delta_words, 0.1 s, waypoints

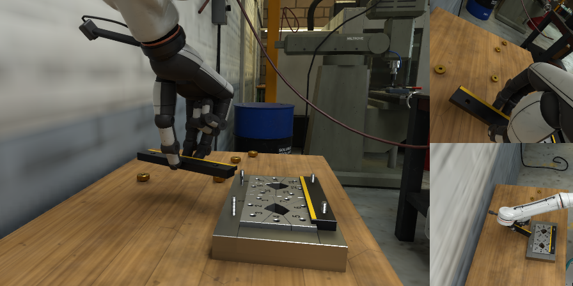R -54 141 575, -3 100 1, 53 1 84, 27, tips 21 42 176, 33 90 178, 8 90 178, -14 60 80, -31 59 72. Base. Camera 243, 0 20 98, 100 -1 0

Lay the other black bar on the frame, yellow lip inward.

R right 27 down 1 near 11 tipnear 1 cw 18 tipright 1 close 14t502529491i498486495m500486494r500500500l501500501 B501500500
